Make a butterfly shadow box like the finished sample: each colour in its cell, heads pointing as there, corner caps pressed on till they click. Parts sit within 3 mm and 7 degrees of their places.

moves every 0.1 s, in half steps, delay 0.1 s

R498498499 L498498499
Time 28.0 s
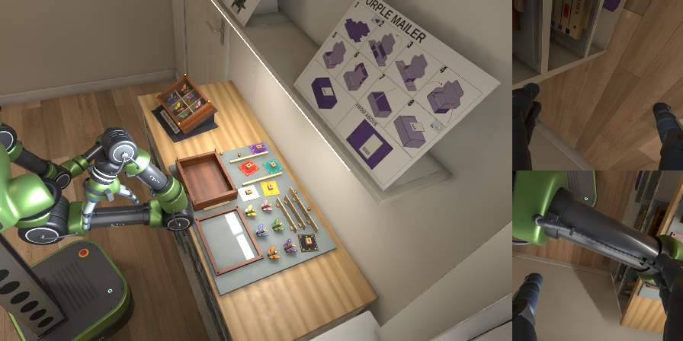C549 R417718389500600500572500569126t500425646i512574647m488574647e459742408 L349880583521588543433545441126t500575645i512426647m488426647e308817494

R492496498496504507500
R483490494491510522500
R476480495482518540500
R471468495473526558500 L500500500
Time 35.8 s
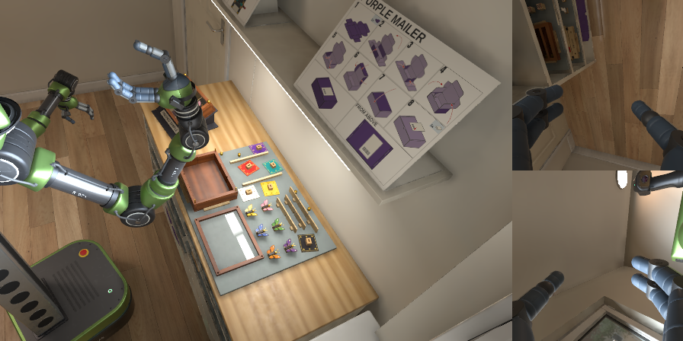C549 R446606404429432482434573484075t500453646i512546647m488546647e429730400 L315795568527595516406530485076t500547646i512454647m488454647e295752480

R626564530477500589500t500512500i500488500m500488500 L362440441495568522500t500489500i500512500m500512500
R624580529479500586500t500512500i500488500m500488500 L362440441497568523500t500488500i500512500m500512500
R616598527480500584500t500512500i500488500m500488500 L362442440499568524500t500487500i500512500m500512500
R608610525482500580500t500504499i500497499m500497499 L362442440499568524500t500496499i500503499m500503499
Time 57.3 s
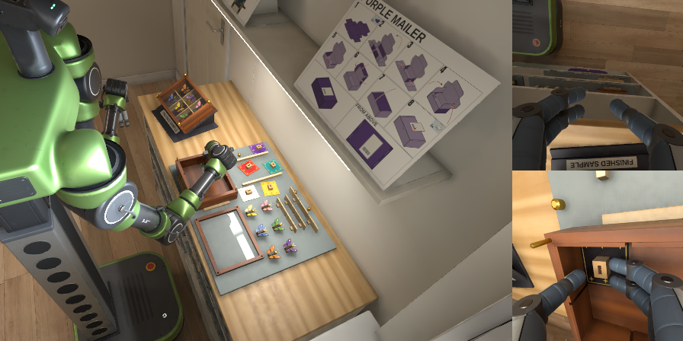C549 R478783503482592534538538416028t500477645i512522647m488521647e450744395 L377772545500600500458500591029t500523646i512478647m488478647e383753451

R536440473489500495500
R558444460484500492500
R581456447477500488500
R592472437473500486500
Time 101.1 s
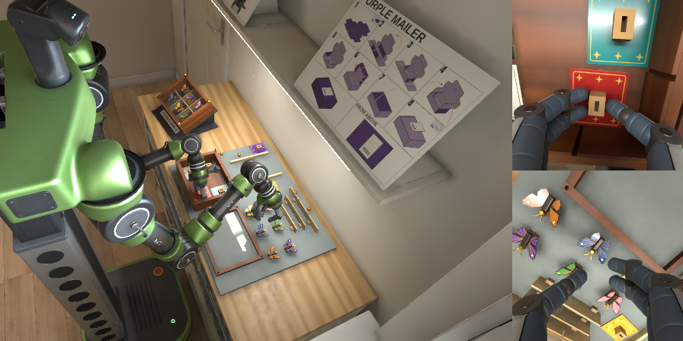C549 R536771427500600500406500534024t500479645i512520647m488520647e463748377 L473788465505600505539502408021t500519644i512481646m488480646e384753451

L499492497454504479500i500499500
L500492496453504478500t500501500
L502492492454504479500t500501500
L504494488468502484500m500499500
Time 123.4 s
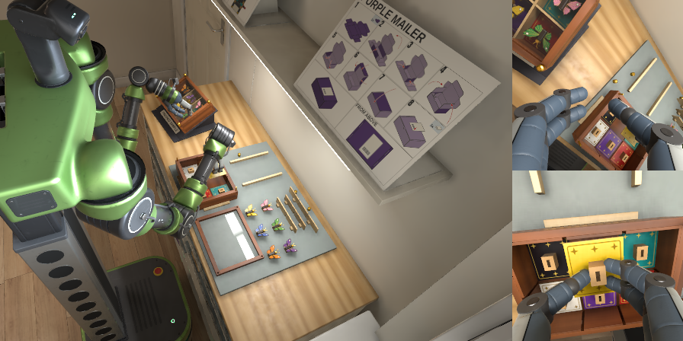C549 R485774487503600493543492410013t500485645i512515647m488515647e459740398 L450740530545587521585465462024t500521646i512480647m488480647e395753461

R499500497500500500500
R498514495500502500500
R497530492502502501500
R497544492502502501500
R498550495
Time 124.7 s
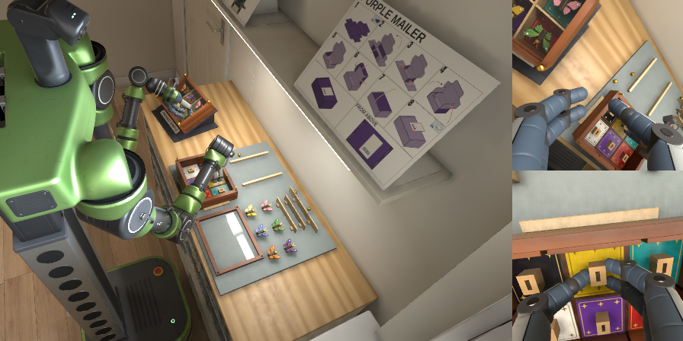C549 R485788487503600493542492410013t500485645i512515647m488515647e458742395 L450740530545587521585465462024t500521646i512480647m488480647e395753461

Rt500505499i500496499m500495499
Rt500499500i500499500m500499500
Rt500499500i500501500m500501500
Rt500498500i500503500m500503500
Rt500497500i500504500m500504500
hold
Rt500497500
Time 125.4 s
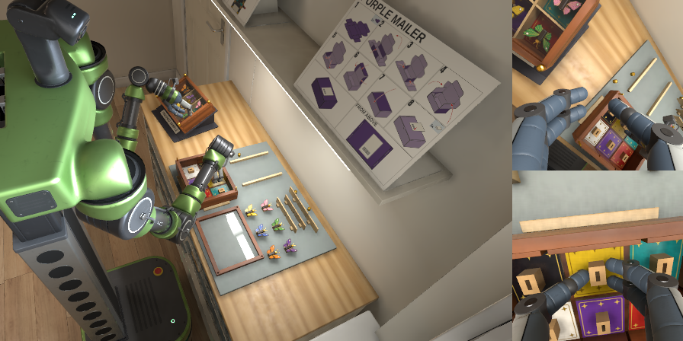C549 R485788487503600493542493410020t500482645i512518647m488518647e458742395 L450740530545587521585465462024t500521646i512480647m488480647e395753461

hold
hold
Rt500498500
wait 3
R501478498t500503501i500495500m500495500
R501456498
R506438496500490500500t500504500
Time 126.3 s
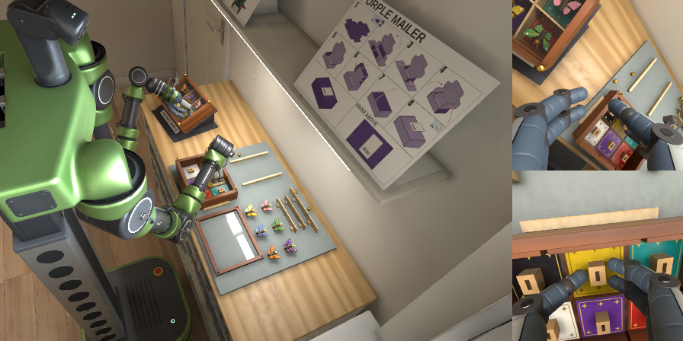C549 R485788487503600493542492410022t500479645i512519647m488519647e458742395 L450740530545587521585465462024t500521646i512480647m488480647e395753461

R515436492500478500500i500497499m500496499
R530442486500456500500t500502500i500499500m500500499
R543450481500436500500
R553460480498420499500i500501500m500501500
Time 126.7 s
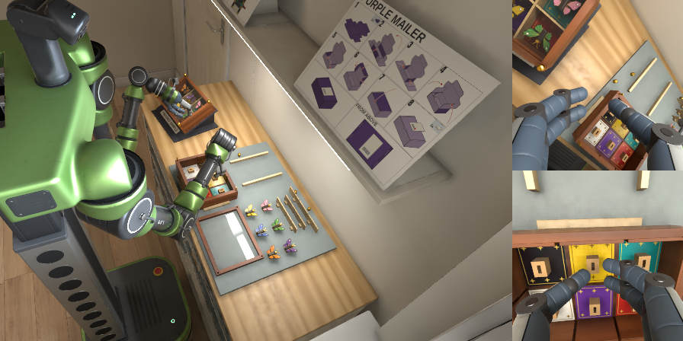C549 R487778486504600494551493415014t500483645i512514647m488514646e460741397 L449740530545587521585465462024t500521646i512480647m488480647e395753461

R559468476498414499500
R561476477505414494500
R562482475515418488500
R560488474528424476500
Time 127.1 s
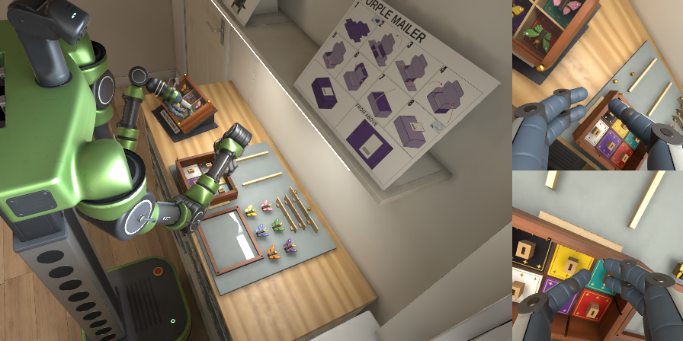C549 R497772483508600497585491448014t500484646i512515647m488515646e467736402 L450740530545587521585465462024t500521646i512480647m488480647e395753461

R559492472538432465500
R555496472540436455500
R555498472536436451500
R553498475525434446500
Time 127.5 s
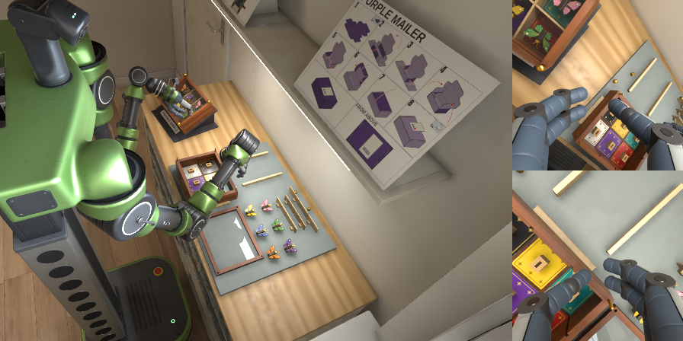C549 R507771479522595521597481484014t500484646i512515647m488515646e467740395 L450740530545587521585465462024t500521646i512480647m488480647e395753461

R552500477515432443500
R547500479506430443500
R545502478497430443500
R544502480489430445500
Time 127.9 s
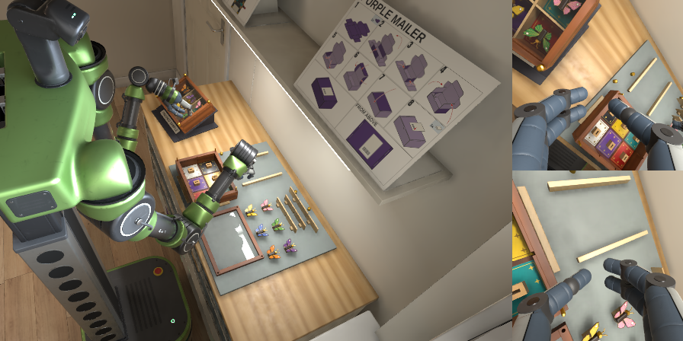C549 R517770476537582544586452517014t500484646i512515647m488515646e464744387 L450740530545587521585465462024t500521646i512480647m488480647e395753461

R546502480482430446500
R545500482476428450500
R545502482469428455500
R545502482463428461500
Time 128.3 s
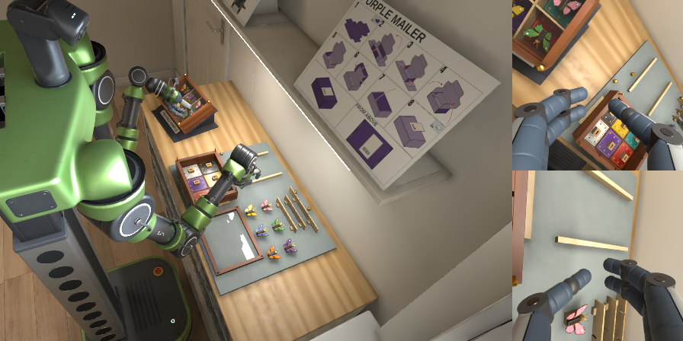C549 R525771473541573554553432551014t500484646i512515647m488515646e463745385 L449740530545587521585465462024t500521646i512480647m488480647e395753461

R547502481459428466500
R549500482453428474500
R552500481449428481500
R554500482444430492500
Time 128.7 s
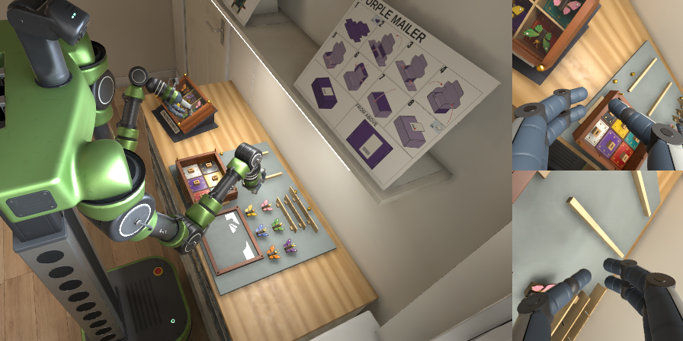C549 R533771470534578553512441580014t500484646i512515647m488515646e466743389 L450740530545587521585465462024t500521646i512480647m488480647e395753461

R556502481441432502500
R556502483439436514500
R556502483441440524500
R555500480448438528500
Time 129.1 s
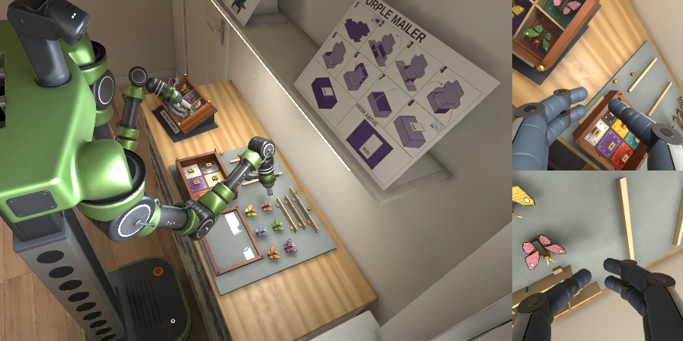C549 R542772467517592535476470592014t500484646i512515647m488515646e476734398 L450740530545587521585465462024t500521646i512480647m488480647e395753461

R556500479459432524500
R556504477474422516500
R559506476487416507500
R562508475497412501500
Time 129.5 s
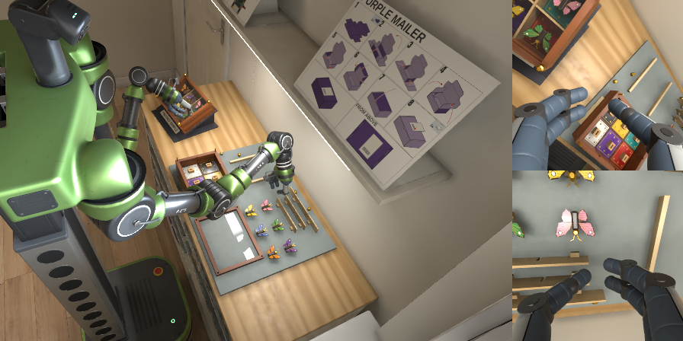C549 R551773464494599511444488582014t500484646i512515647m488515646e487721407 L450740530545587521585465462024t500521646i512480647m488480647e395753461

R562508475501410498500
R562510475503408499500
R562512475502408501500
R564512476502410501500
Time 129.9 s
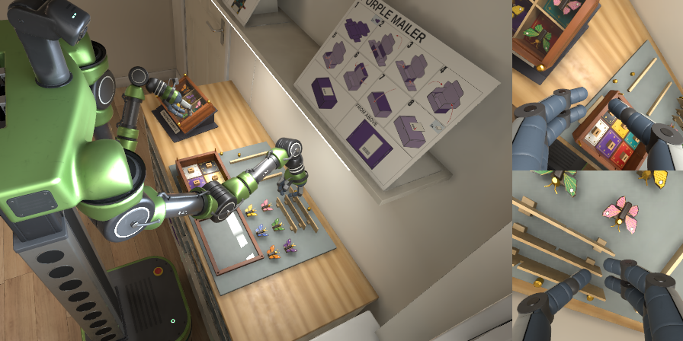C549 R561775461489599505411488543014t500484646i512515647m488515646e491721404 L449740530545587521585465462024t500521646i512480647m488480647e395753460

R564514476500410500500
R561514477503412499500
R558514478503416499500
R547512481503430499500
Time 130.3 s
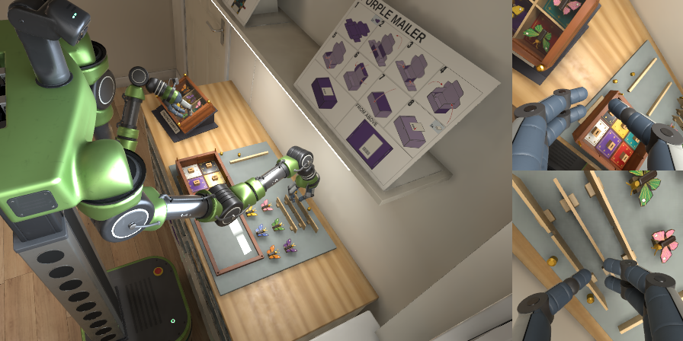C549 R572777457486599498401486493014t500484646i512515647m488515646e496719401 L450740530545587521585465462024t500521646i512480647m488480647e395753461

R537512485501446498500
R521506490501468498500
hold
hold
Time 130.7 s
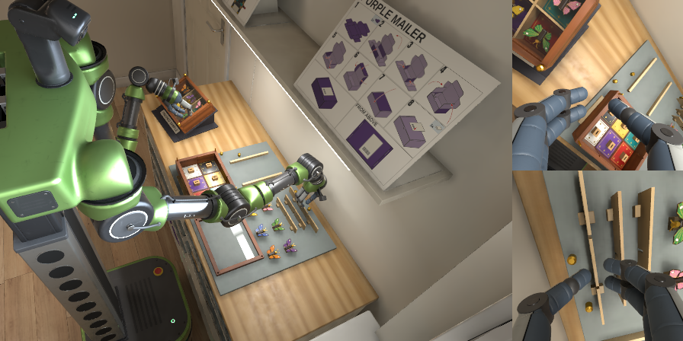C549 R579780455488599494410487459014t500484646i512515647m488515646e501716399 L450740530545587521585465462024t500521646i512480647m488480647e395753461

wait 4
R497500496
hold
hold
hold
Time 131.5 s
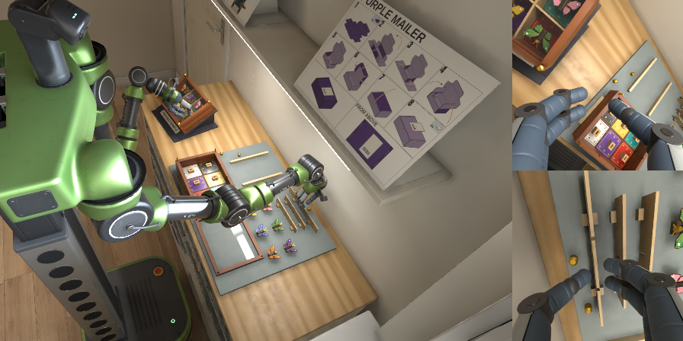C549 R579780454488599494410487458014t500484646i512515647m488515646e501716398 L450740530545587521585465462024t500521646i512480647m488480647e395753461

R497512496
R497524496
R497534496
R499532497
R499530497
